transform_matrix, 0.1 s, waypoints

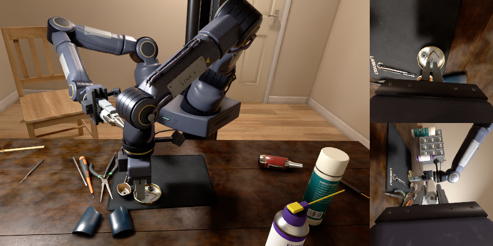R 480 139 128, 18 98 0, 1 0 100, 26. L 545 328 16, 0 0 -100, 64 77 0, 6. Camera 842 681 454, -69 -55 -47, -64 76 6
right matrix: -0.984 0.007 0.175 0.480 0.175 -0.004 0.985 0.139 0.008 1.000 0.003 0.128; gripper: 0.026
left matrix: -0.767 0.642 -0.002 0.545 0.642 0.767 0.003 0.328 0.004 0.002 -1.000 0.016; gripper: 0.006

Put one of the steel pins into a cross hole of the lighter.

right matrix: -0.985 0.001 0.174 0.480 0.174 0.002 0.985 0.139 0.001 1.000 -0.002 0.128; gripper: 0.000
left matrix: -0.763 0.646 -0.004 0.545 0.646 0.763 -0.003 0.328 0.001 -0.005 -1.000 0.013; gripper: 0.008
